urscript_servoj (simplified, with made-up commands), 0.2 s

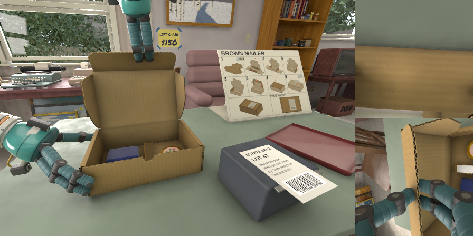R joints 128 44 -97 96 -99 74 83, 585 -47 247, 49 -10 -87, -87 0 -49, 0, tips 0 -6 141, 12 8 144, -12 8 143. L joints 65 57 -63 85 -49 46 9, 508 80 35, 0 -84 -54, 100 0 -1, 126, tips 0 84 140, 12 -81 142, -12 -83 140. Torso joints 436. Base. Camera 193 -24 249, 89 -24 -39, -26 -97 0
right: servoj([2.2347, 0.7696, -1.6855, 1.6707, -1.7192, 1.2972, 1.4453])
right: rq_move(255)
right: set_thumb([0.000, -0.006, 0.141])
right: set_index([0.012, 0.008, 0.144])
right: set_middle([-0.012, 0.008, 0.143])
left: servoj([1.1390, 0.9904, -1.0939, 1.4799, -0.8472, 0.8061, 0.1501])
left: rq_move(0)
left: set_thumb([0.000, 0.084, 0.140])
left: set_index([0.012, -0.081, 0.142])
left: set_middle([-0.012, -0.083, 0.140])
set_torso([0.436])
set_base([0.000, 0.000, 0.0000])

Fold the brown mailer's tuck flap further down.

right: servoj([2.2217, 0.7661, -1.7612, 1.8213, -2.0120, 1.2688, 1.7065])
right: set_thumb([0.000, 0.014, 0.130])
right: set_index([0.012, -0.011, 0.134])
right: set_middle([-0.012, -0.008, 0.135])
left: servoj([1.1417, 0.9889, -1.0942, 1.4777, -0.8475, 0.8092, 0.1499])
left: set_thumb([0.000, 0.066, 0.148])
left: set_index([0.012, -0.065, 0.148])
left: set_middle([-0.012, -0.071, 0.145])
set_base([0.000, 0.000, 0.0001])
